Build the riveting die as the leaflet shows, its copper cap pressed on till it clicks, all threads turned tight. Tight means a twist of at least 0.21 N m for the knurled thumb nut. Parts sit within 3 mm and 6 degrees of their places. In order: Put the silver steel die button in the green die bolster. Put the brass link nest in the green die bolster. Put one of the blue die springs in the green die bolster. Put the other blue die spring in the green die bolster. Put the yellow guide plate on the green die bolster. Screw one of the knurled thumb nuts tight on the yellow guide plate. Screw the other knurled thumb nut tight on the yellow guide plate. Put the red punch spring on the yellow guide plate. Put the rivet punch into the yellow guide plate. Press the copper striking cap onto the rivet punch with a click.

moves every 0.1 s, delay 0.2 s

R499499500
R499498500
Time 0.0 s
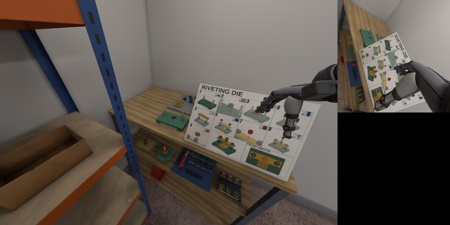C535 R569547305500600500504500600080t513490603i518589604m503590605r489590602e606554240 E502534

R499494500e500495500
R499489500e500489500
R498482500e501483500
R498477500e501478500
R499472500e500473500
R499467500e499470500
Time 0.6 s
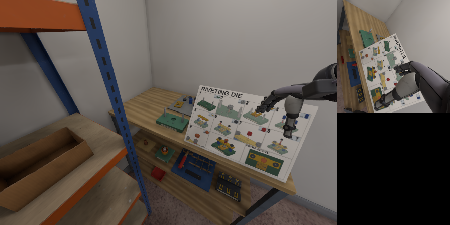C535 R569547305500600500504500600080t513490603i518589604m503590605r489590602e606554240 E502534

R499467500e498470500
R499472500e499474500
R499475500e500476500
R499475500e500476500
R499475500e500476500
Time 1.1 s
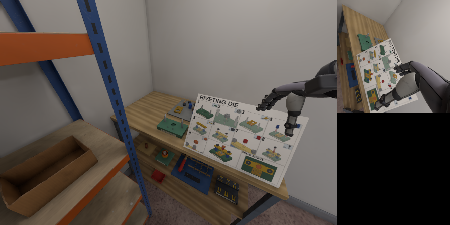C535 R569546305500600500504500600080t513490603i518589604m503590605r489590602e605552240 E502534

R498476500e500477500
R498477500e501478500
R499476500e501476500
R499475500e501475499
R499474500e500474499
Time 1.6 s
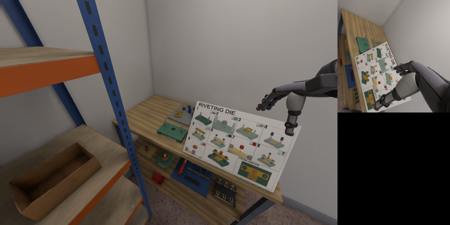C535 R569546305500600500504500600080t513490603i518589604m503590605r489590602e605551240 E502534

R499474500e500475500
R499474500e500476500
R499475500e500477500
R498477500e500478500
R498477500e500478500
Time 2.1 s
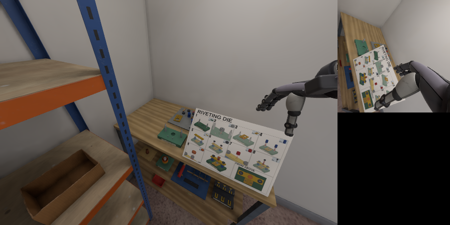C535 R570546305500600500504500600080t513490603i518589604m503590605r489590602e605552240 E502534

R498478500e501478500
R499477500e501477499
R499478500e502478499
R499481500e502480499
R499487500e502486499
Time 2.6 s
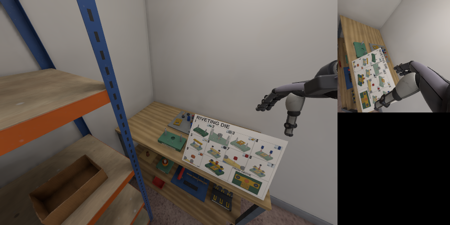C535 R569546305500600500504500600080t513490603i518589604m503590605r489590602e605553240 E502534

R499493500
hold
hold
hold
R498499500
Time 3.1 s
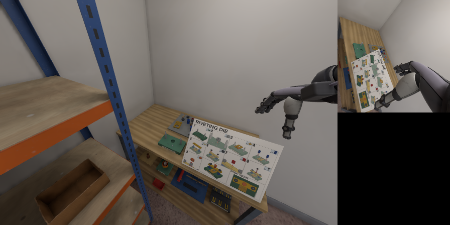C535 R569548305500600500504500600080t513490603i518589604m503590605r489590602e606554240 E502534

R498499502500503499500
R497500504501505499500
R497500507502509498500
R496500509503512497500
R495500511504515497500
R494500513506517496500
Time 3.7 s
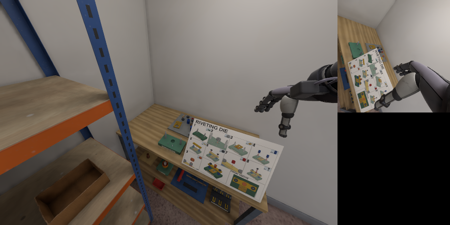C535 R569548307501600501511499599080t513490603i518589604m503590605r489590602e605553241 E502534

R494500515509519496500
R494499517512521495500
R493498519515523495500
R492496521518524495500
R490494523522523494500
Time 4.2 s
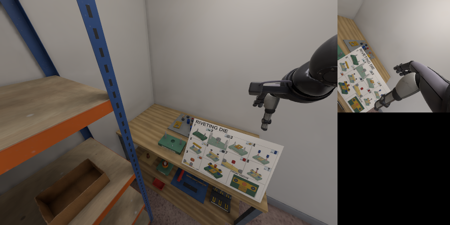C535 R568548314509599512539485591080t513490603i518589604m503590605r489590602e602548243 E502534

R489492524527522492500e483479507
R489489525532521490500e480477507
R488486524537519487500e477475507
R487485523540514483500e474474508
R484484521542508480500e471474508
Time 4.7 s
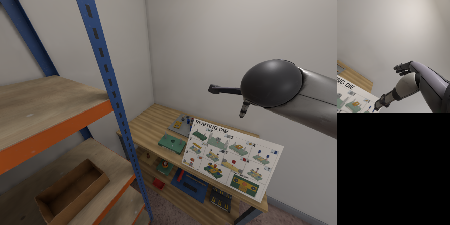C535 R565544325530585543562449559080t513490603i518589604m503590605r489590602e595539247 E502534

R480482518543501477500e469474506
R475482514542494476500e467476506
R470485510540486474500e467478505
R467490508534480473500e468481505
R467497507528476472500e470485505
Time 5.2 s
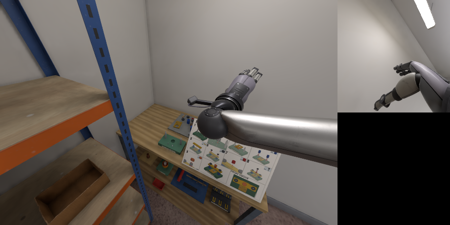C535 R558535335552530580541409508080t513490603i518589604m503590605r489590602e583528250 E502534

R469505506521474470500e473488506
R472514505514473469500e475491507
R475522504508473468500e478493507
R478530502502473467500e480495508
R483539500497474466500
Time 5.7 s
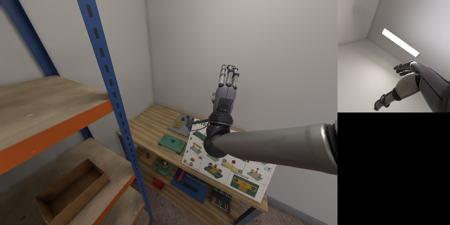C535 R543535339519480596501402480080t513490603i518589604m503590605r489590602e569521252 E502534

R488546496492476465500
R494553492488477465500
R500557486484478466500
R507560480480479467500
R514560474477480468500
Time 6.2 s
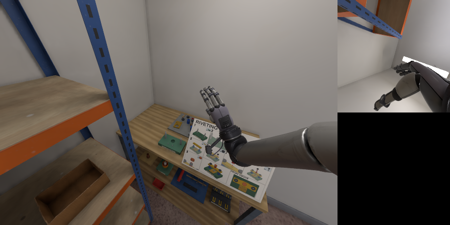C535 R536555337472492596458411480080t513490603i518589604m503590605r489590602e561520256 E502534

R520559468474482469500
R526556462472485471500
R531551457471487472500e487499504
R535545453471489474500e488500503
R537538450471491475500e488500503
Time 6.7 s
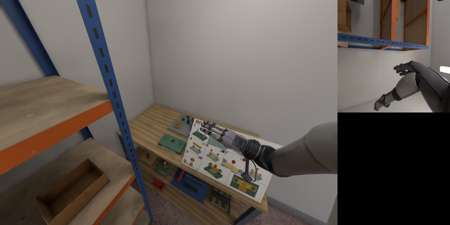C535 R544583323455543578424435493080t513490603i518589604m503590605r489590602e554519259 E502534

R538531449471493477500e486500503
R537523448472495479500e487500503
R536516449473497481500e487500503
R533510451474498482500e488500503
R530506454476498484500e489500502
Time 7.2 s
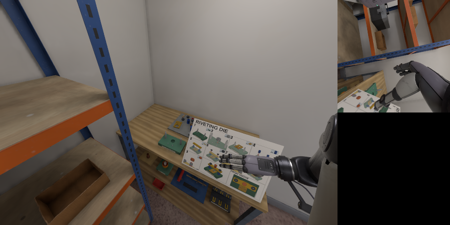C535 R562600300471585545406465505080t513490603i518589604m503590605r489590602e549519260 E502534

R527502457479499486500
R523499461482500488500
R519496467484500490500
R514496473487500492500e494500501
R510496479490500494500e496500500
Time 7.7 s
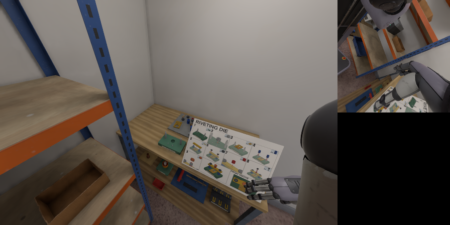C535 R576602279492599513401490512080t513490603i518589604m503590605r489590602e545519261 E502534

R507496484493500495500e497500499
R504497490495500497500e498500500
hold
hold
R499500500
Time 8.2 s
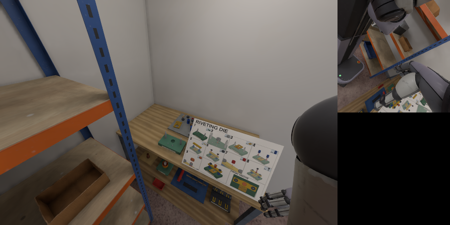C535 R581601271500600501401500513080t513490603i518589604m503590605r489590602e543519262 E502534

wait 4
R497499500
hold
hold
hold
R499499500
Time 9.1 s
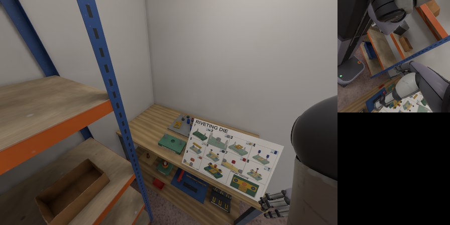C535 R581601271500600500401500513080t513490603i518589604m503590605r489590602e542519262 E502534

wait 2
B501498505
B504496513
B506493522
B509490531
B511487539
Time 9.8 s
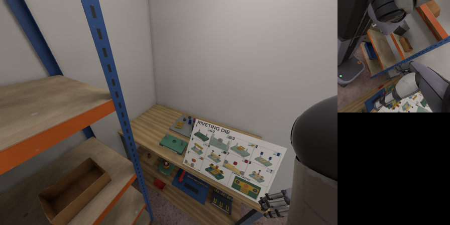C535 R581601271500600500401500513080t513490603i518589604m503590605r489590602e543519262 E502534

B514485547
B516483555
B518481561
B519479567
B521477572
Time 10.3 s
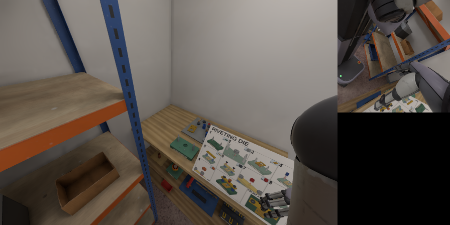C535 R581601271500600500401500513080t513490603i518589604m503590605r489590602e542519260 E502534

B522476575
B523476578
B524476580
B524475581
B524475581
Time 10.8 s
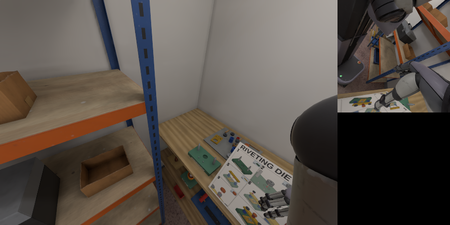C535 R581601271500600500401500513080t513490603i518589604m503590605r489590602e542519262 E502534

B523475579
B522476577
B521477573
B521479569
B519480563
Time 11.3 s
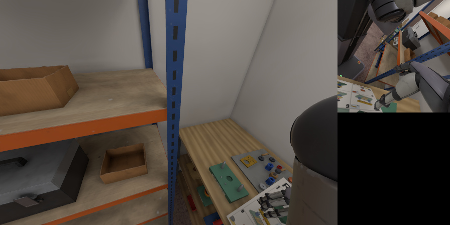C535 R581601271500600500401500513080t513490603i518589604m503590605r489590602e542519259 E502534

B516482557
B514484550
B512487543
B510489535
B507492526
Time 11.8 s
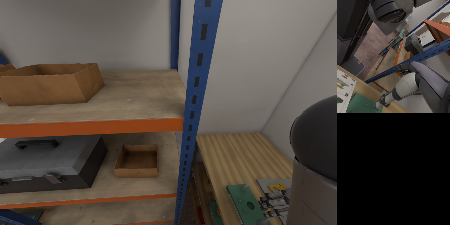C535 R581601271500600500401500513080t513490603i518589604m503590605r489590602e542519261 E502534

B505494516
B502497507
hold
hold
hold
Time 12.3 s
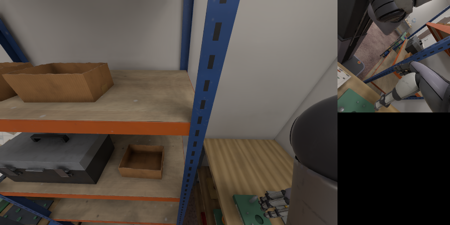C535 R581601270500600500401500513080t513490603i518589604m503590605r489590602e542519261 E502534

hold
hold
E496501
E478507
E449515
